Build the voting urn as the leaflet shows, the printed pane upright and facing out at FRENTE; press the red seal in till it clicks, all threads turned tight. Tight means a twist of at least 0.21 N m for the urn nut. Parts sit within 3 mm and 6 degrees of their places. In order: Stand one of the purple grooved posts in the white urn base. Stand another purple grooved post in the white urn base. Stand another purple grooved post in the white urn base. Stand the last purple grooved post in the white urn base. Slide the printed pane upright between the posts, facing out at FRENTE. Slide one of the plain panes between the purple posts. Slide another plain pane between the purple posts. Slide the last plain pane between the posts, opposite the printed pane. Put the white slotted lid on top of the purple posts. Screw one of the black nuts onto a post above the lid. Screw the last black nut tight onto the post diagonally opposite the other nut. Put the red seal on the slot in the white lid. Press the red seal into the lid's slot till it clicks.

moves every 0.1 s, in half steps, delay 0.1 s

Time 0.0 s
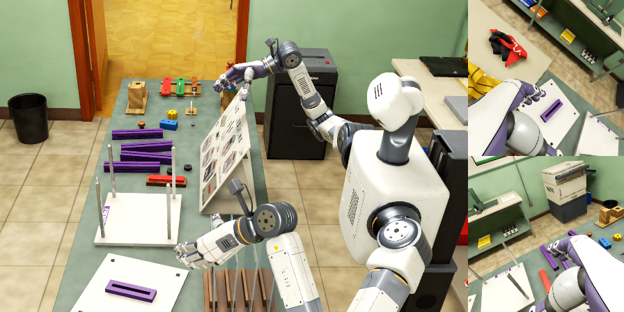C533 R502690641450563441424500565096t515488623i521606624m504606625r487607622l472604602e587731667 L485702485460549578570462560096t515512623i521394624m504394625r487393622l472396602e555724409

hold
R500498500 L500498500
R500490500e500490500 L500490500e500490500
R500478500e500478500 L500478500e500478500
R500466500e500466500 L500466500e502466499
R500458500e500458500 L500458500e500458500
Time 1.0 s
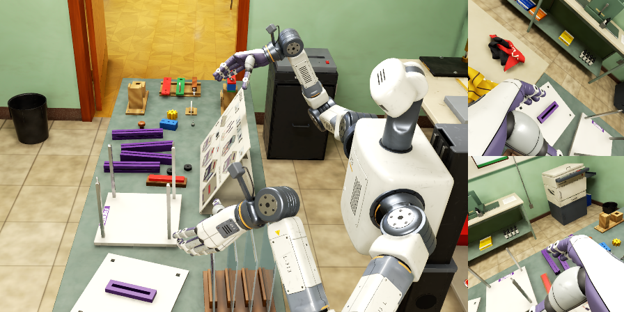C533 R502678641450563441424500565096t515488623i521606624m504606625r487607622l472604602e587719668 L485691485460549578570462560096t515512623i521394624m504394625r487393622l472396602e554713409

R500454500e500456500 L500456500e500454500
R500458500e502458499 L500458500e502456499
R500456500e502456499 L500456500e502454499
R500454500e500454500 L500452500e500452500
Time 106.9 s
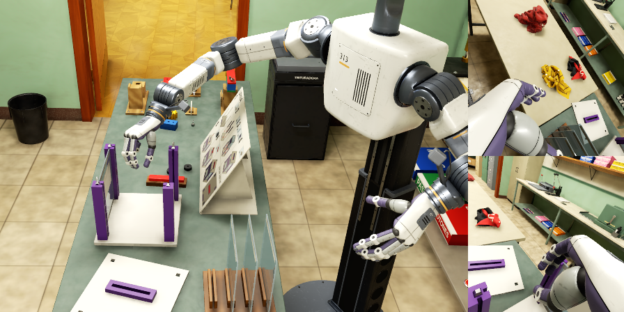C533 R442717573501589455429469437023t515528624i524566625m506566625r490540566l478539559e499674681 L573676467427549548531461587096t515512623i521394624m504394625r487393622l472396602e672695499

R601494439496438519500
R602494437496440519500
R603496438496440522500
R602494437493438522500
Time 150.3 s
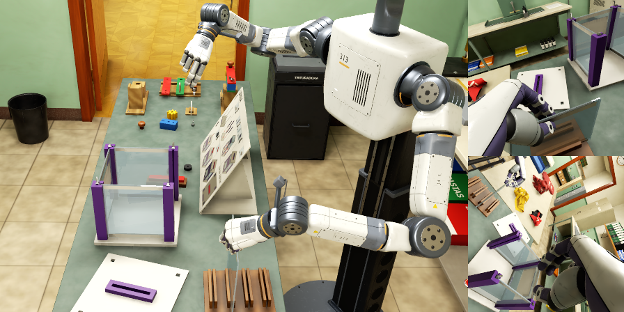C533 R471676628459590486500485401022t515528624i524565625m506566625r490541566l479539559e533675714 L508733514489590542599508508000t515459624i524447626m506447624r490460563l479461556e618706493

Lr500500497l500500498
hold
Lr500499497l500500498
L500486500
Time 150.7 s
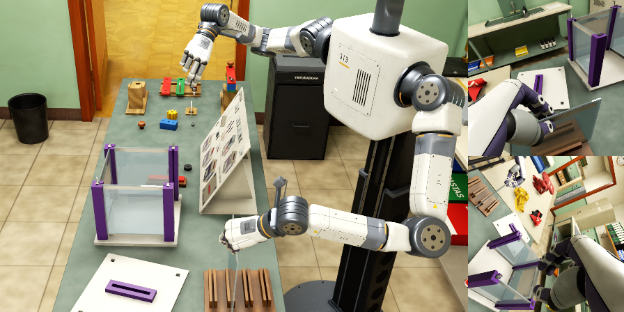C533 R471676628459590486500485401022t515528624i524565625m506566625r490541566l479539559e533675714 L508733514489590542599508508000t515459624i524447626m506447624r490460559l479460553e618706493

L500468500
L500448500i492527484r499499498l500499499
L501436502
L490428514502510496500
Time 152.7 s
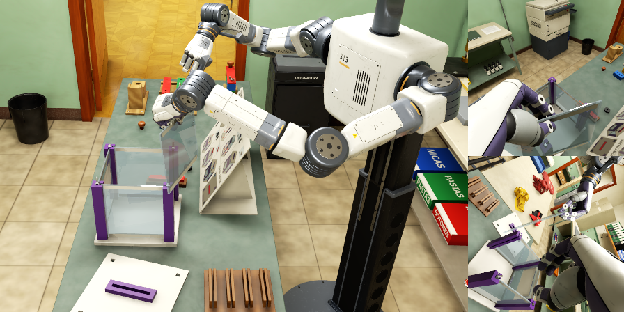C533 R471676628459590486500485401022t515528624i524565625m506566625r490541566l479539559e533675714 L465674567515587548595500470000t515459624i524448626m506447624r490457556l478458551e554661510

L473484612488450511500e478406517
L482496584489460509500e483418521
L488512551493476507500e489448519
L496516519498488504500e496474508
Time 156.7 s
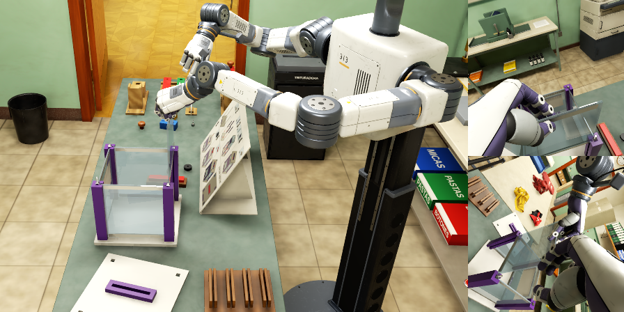C533 R471676628459590486500485401022t515528624i524565625m506566625r490541566l479539559e533675714 L459684588492591542599505509000t515459624i524448626m506447625r490457556l480462554e550643514

hold
hold
hold
L501516502
L501534502
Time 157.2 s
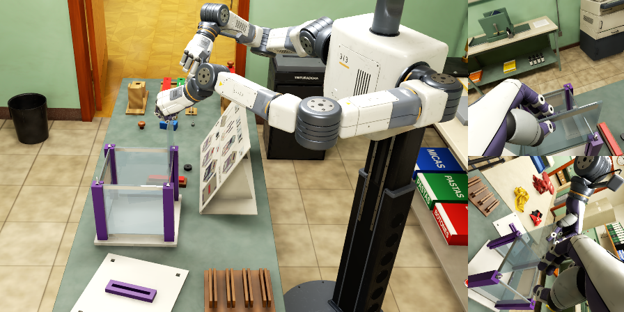C533 R471676628459590486500485401022t515528624i524565625m506566625r490541566l479539559e533675714 L459685588491591542599505509000t515459624i524448626m506447625r490457556l480462554e550644514

L501558502
L500572500
L500588500e503542505
L500594500e507558507
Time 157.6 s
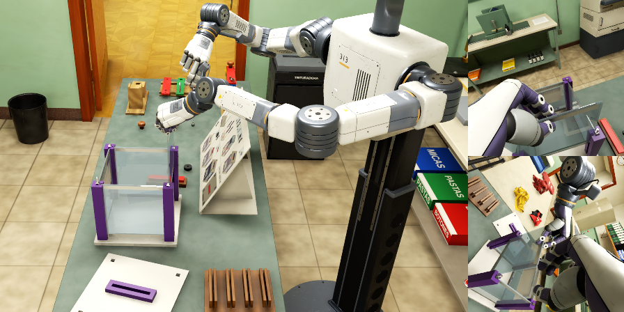C533 R471676628459590486500485401022t515528624i524565625m506566625r490541566l479539559e533675714 L460696589492591542599505509000t515459624i524448626m506447625r490457556l480462554e550649514

L500596500e509574513
L502598499e510576515
L502594499e508562519
L500588500e512562521
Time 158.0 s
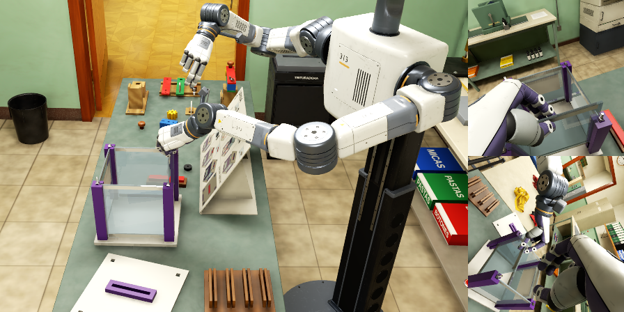C533 R471676628459590486500485401022t515528624i524565625m506566625r490541566l479539559e533675714 L460715588492591542600505509000t515459624i524448626m506447625r490457556l480462554e551662517

L500570500e513558520
L500554500
L500538500
L500528500
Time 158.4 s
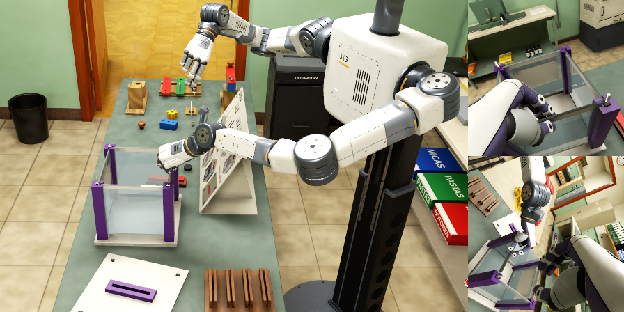C533 R471676628459590486500485401022t515528624i524565625m506566625r490541566l479539559e533675714 L459727588492591542599505509000t515459624i524448626m506447625r490457556l480462554e553673520

L502516499
L502506499
hold
hold
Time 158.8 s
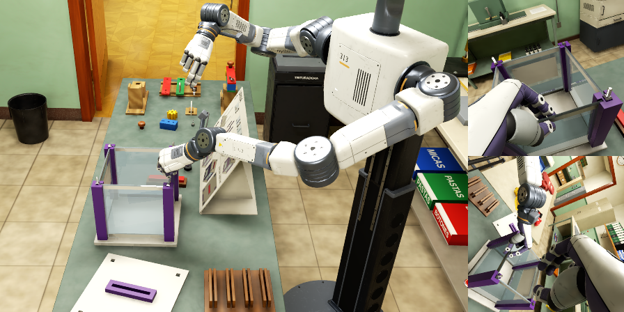C533 R471676628459590486500485401022t515528624i524565625m506566625r490541566l479539559e533675713 L460731588491590542599506509000t515459624i524448626m506447625r490457556l480462554e554675521

hold
Lt504473487i496514494m499512494l500500501
Lt500499500i500501500m500501500l500500501
Lt500502500i500498500m500498500l501500500
Lt500504500i500496500m500496500l501500500
Lt500510499i500490499m500490499r500501502l500500501
Lt500513499i501486499m500486500r500500504l500500503
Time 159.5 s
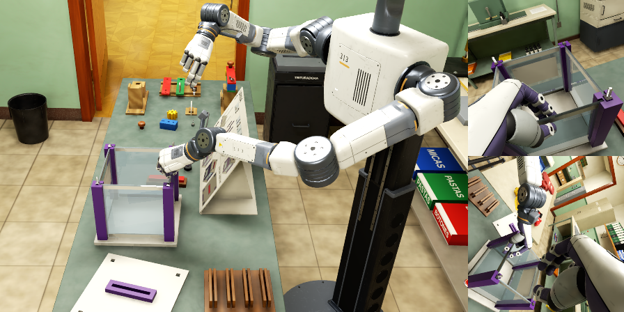C533 R471676628459590486500485401022t515528624i524565625m506566625r490541566l479539559e533675713 L460731588491591542599505509003t515462624i525445626m507444625r490457556l480462554e554675521

Lt500509500i499491499m500492500r500501504
Lt500503500i499497500m500498500r500503504
Lm500502500r500503504l500500501
Lr500501504l500500501
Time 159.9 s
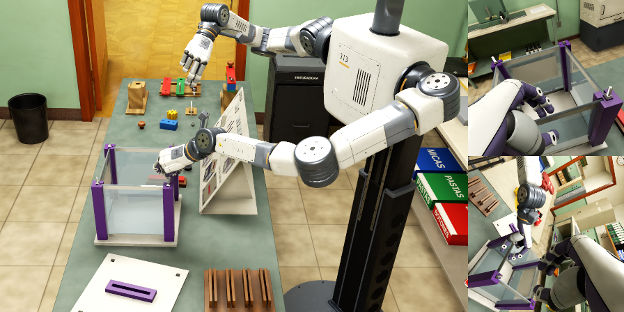C533 R471676628459590486500485401022t515528624i524565625m506566625r490541566l479539559e533675713 L460731588492591542599505509025t515473624i524434625m507433625r490458560l479462557e554675521

Lr500499504
Lr500500502l500499501
Lr500500503
L500498500l500499501
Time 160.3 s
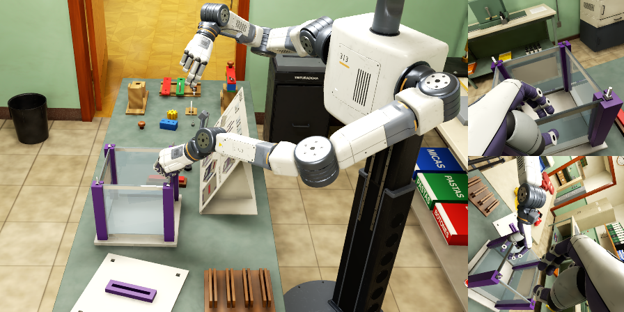C533 R471676628459590486500485401022t515528624i524565625m506566625r490541566l479539559e533675714 L460731588491591541599505509022t515472624i524435625m507435625r490460565l479462558e554675521

L500484500r500500503l500500501
L500464500
L498432501r499500500
L500408500r500500499e490452478
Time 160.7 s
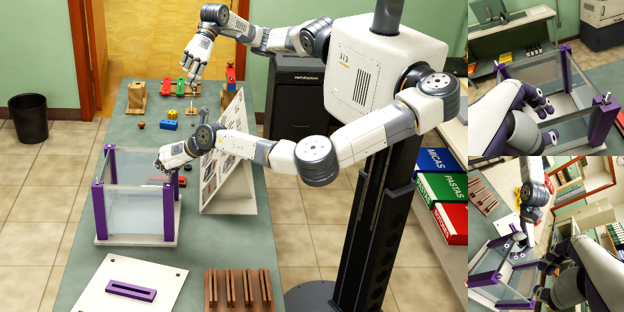C533 R471676628459590486500485401022t515528624i524565625m506566625r490541566l479539559e533675714 L460727588492591542599505509022t515472624i524435625m507435625r490460568l478461559e554673520

L500396500e487446480
L500402500e491448482
L500422500e492458488
L500444500
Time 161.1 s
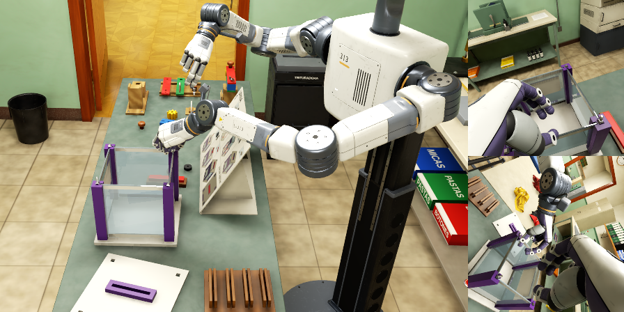C533 R471676628459590486500485401022t515528624i524565625m506566625r490541566l479539559e533675713 L460708588491591541599506509022t515472624i524435625m507435625r490460567l478461559e552664516

L500472500
hold
hold
hold
B500500498
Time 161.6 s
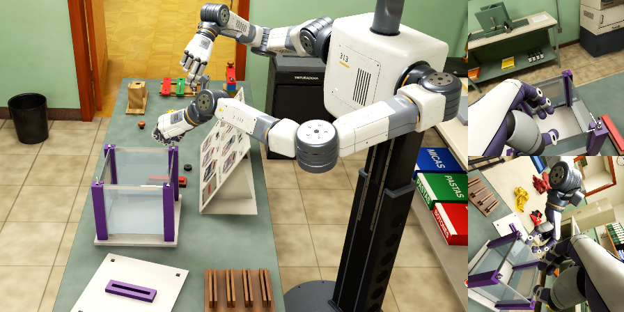C533 R471676628459590486500485401022t515528624i524565625m506566625r490541566l479539559e533675713 L460703588491591542599505509022t515472624i524435625m507435625r490460567l478461559e551660515

B500500493
B500500485
B500500476
B500500468
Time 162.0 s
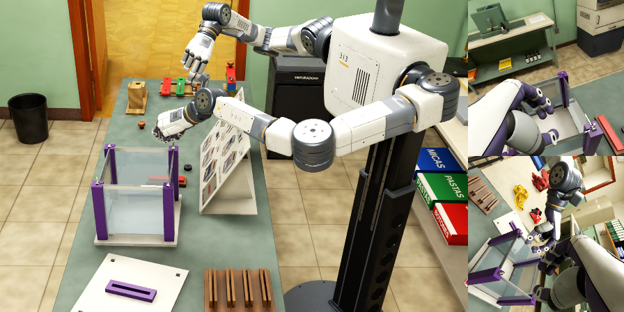C533 R472676632458590487497485401022t515528624i524565625m506566625r490541566l479539559e536674715 L459703593493591542600505506022t515472624i524435625m507435625r490460567l478461559e549660517

B500500461
B500500454
L501498502 B500500447
B500500441
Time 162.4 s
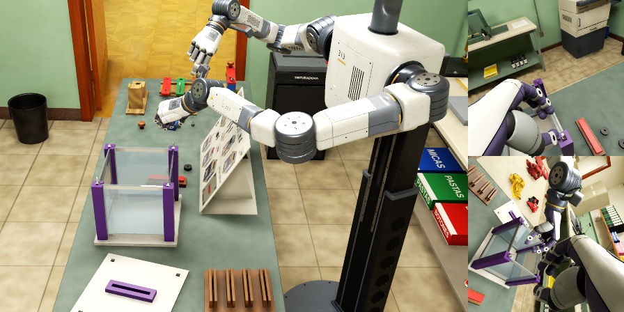C533 R476676647457590491487485402022t515528624i524565625m506566625r490541566l479539559e549675723 L459703609497591542600505495022t515472624i524435625m507435625r490460567l478461559e540660524

B500500434
B500500429
B500500425
L500500500 B500500421
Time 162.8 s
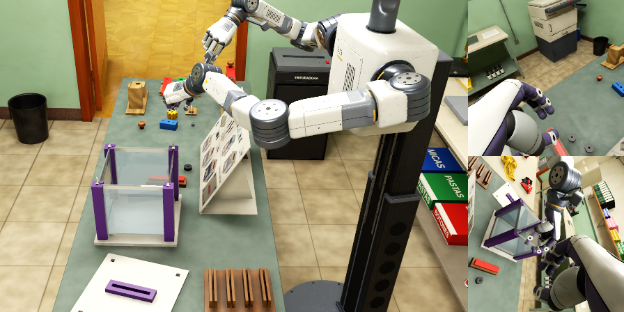C533 R488676675456590501467484407022t515528624i524565625m506566625r490541566l479539559e572675733 L463703642506591542596505474022t515472624i524435625m507435625r490460567l478461559e526660539

B500500418
B500500417
B500499414
B500499416
